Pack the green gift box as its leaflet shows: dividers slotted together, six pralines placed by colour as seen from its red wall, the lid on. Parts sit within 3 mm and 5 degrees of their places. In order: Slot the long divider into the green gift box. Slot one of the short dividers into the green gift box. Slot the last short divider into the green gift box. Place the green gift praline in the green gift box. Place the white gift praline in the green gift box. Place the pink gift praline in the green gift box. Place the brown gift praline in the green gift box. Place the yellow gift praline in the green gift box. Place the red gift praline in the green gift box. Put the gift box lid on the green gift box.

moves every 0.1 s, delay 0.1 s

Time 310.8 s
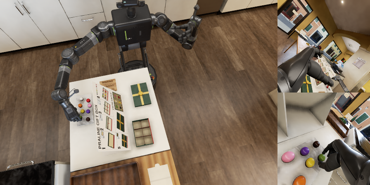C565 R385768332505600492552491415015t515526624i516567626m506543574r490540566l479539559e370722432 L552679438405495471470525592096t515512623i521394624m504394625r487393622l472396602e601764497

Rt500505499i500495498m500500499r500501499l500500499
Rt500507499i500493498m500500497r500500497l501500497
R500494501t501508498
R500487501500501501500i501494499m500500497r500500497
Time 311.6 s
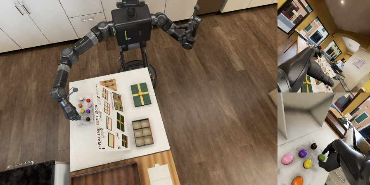C565 R385761332504600492551491415013t515527624i515565625m506544569r490540561l479539555e369719432 L552679438405495471470525592096t515512623i521394624m504394625r487393622l472396602e601764497

R496457503487513503500m500500497r500501498l500501498e480486523
R496455503486514503500e482486523
R495455502485514502500
R495455502486514502500m500501499r499501499l500501499
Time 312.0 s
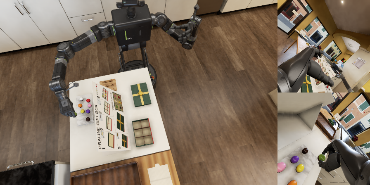C565 R383745332498597477538480410013t515527624i516565625m506544566r491541559l479540553e362714440 L552679438405495471470525592096t515512623i521394624m504394625r487393622l472396602e600764497

R494452501486515501500
R493450501487515500500
R493448501487515499500
R491446501488516498500
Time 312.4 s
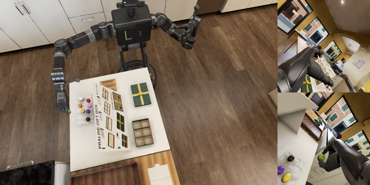C565 R381728331490592461521464409013t515527624i516565625m506545565r490541558l478541552e359711445 L552679438405495471470525592096t515512623i521394624m504394625r487393622l472396602e601764496

R491443500490517496500
R490443499492517495500e508484491
R490442498494516494500e513479487
R489444498496516493500e515477486
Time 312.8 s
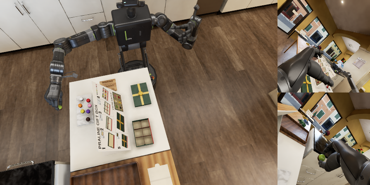C565 R377707331485586452500451413013t515527624i516565625m506545565r490541558l478541552e360707444 L552679438405495471470525592096t515512623i521394624m504394625r487393622l472396602e601764496

R489451497497514494500e516480486
R490461497498511495500e515482487
R493477498
R497490500499503499500
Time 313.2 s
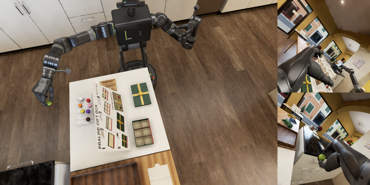C565 R372689329484586451480448417013t515527624i516565625m506545565r490541558l478541552e365699439 L552679438405495471470525592096t515512623i521394624m504394625r487393622l472396602e601764497

hold
hold
hold
hold
